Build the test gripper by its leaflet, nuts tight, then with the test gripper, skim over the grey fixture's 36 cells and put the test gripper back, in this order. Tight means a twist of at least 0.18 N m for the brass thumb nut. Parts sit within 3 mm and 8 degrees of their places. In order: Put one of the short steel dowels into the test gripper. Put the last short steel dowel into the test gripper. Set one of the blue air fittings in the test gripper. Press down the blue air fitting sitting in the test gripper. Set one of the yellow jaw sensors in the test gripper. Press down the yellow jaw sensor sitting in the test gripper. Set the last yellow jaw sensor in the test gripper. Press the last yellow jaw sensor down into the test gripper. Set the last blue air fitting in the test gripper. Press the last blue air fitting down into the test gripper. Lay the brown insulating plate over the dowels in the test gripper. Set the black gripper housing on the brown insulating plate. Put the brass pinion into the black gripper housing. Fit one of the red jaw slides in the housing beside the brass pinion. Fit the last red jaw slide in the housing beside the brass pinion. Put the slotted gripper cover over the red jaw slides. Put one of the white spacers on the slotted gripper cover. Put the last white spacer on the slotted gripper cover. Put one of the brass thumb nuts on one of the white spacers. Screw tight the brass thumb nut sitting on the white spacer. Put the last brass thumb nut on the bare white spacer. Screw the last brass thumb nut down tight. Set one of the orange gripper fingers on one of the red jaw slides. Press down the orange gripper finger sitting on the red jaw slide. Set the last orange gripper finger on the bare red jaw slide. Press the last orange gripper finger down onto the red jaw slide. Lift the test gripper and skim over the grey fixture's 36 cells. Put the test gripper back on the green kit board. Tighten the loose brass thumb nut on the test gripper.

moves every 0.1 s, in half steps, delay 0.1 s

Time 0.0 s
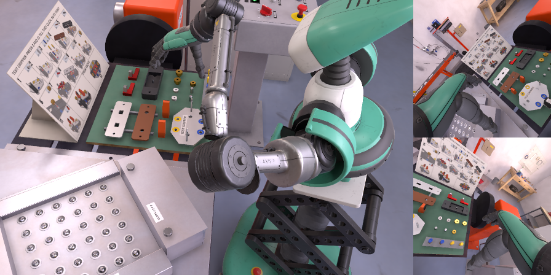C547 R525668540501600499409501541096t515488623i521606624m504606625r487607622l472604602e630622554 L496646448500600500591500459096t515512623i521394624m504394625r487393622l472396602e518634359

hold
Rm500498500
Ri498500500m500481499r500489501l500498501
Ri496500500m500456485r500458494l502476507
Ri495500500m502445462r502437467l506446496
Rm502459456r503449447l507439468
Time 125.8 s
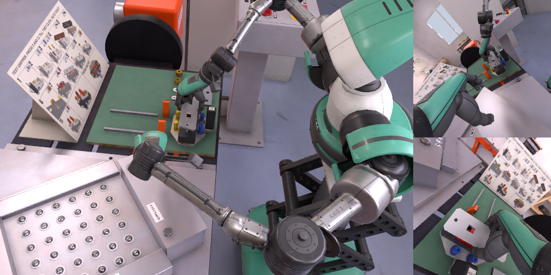C547 R504715481510599498401510507026t515516624i515569624m507545563r490543556l478542551e570641548 L485694410499598520502520402067t515494625i524412626m506412625r490460566l479461559e553659332

R500504500496502482500
R499504501496502482500
R497504503497502483500
R499506501497500483500
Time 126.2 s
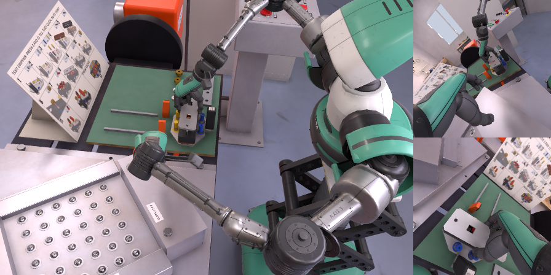C547 R504717481524597495403524508026t515516624i515569624m507545563r490543556l478542551e568641546 L485694410499598520502520402067t515494625i524412626m506412625r490460566l479461559e553659332

R499508501497500483500
R501508501499502487500
R501510501499500493500
R500510500e494498494
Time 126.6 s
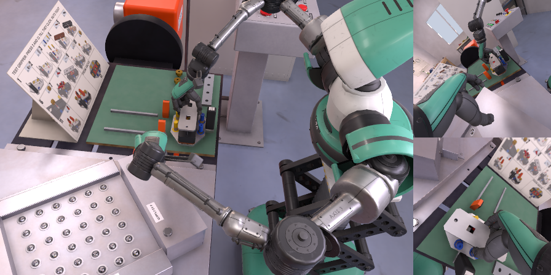C547 R504718481534594493407535508026t515516624i515569624m507545563r490543556l478542551e566642545 L485694410499598520502520402067t515494625i524412626m506412625r490460566l479461559e553659332

R500510500
hold
hold
hold
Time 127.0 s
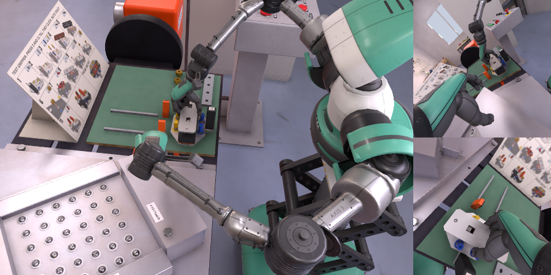C547 R504720481534594493407535508026t515515624i515568624m507545562r490543556l478542551e565641544 L485694410499598520502520402067t515494625i524412626m506412625r490460566l479461559e553659333

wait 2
R503498500
R503494500
R501490501497502500500
R500488500494502500500
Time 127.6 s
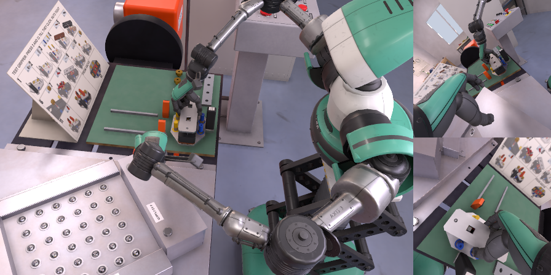C547 R504719481535594493407535508026t515516624i515568624m507545562r490543556l478542551e566641545 L485694410499598520502520402067t515494625i524412626m506412625r490460566l479461559e553659333

R500490500494502500500
R500492500494502500500
R500494500
hold
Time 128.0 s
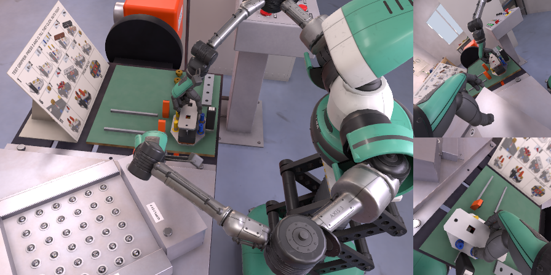C547 R504717481534593489407535508026t515516624i515568624m507545563r490543556l478542551e567641546 L485694410499598520502520402067t515494625i524412626m506412625r490460566l479461559e553659333

hold
hold
hold
R501502499504500499500
R501504499508500497500
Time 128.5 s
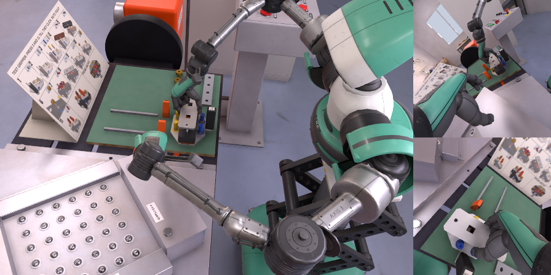C547 R504717481535593489407535508026t515516624i515568624m507545563r490543556l478542551e567641546 L485694410499598520502520402067t515494625i524412626m506412625r490460566l479461559e553659333

R501508499508500497500
R501510499
R503510500503500500500
R503508500
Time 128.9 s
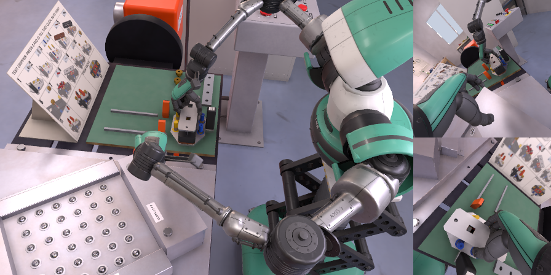C547 R505719481536593493407536510026t515516624i515568624m507545563r490543556l478542551e565641544 L485694410499598520502520402067t515494625i524412626m506412625r490460566l479461559e553659333

hold
Ri501493499
hold
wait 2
R501500501
